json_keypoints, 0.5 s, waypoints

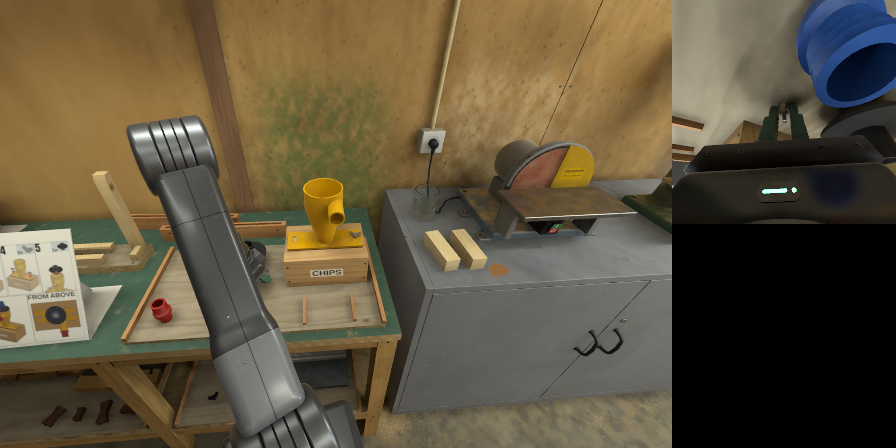R 593 7 30, 22 -36 -91, 86 51 0, 16. Base. Camera -85 -24 729, 76 -23 -61, -29 -96 0
{"arm": {"points": [567.5, 50.3, 138.5, 577.9, -2.6, 29.8, 608.7, 15.6, 29.8]}, "base": [0.0, 0.0, 0.000]}

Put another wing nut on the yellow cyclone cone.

{"arm": {"points": [603.2, 4.3, 259.6, 608.5, -47.7, 151.1, 628.2, -41.5, 151.1]}}
